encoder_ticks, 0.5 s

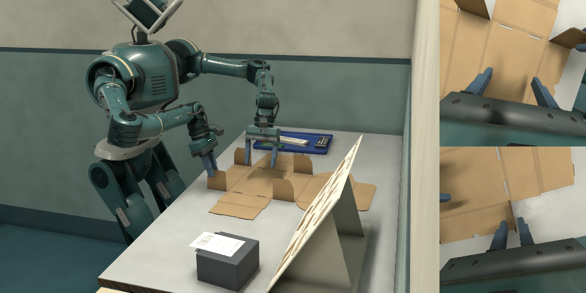R joints 72 46 -92 131 53 -85 84, 375 -140 66, 31 2 -95, 5 -100 0, 22. L joints 82 19 -94 84 90 -65 -19, 492 -17 74, 2 -32 -95, -99 -12 2, 80. Torso joints 380. Base. Camera 1123 -1504 699, -44 83 -33, 89 46 -3
2871,2577,1003,3540,2653,1083,3001,22,2979,2268,980,3005,3073,1308,1829,80,380,0,0,2048

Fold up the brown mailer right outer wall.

2871,2578,1004,3537,2656,1087,2996,22,2899,2221,956,2924,3037,1381,1749,80,380,0,0,2048
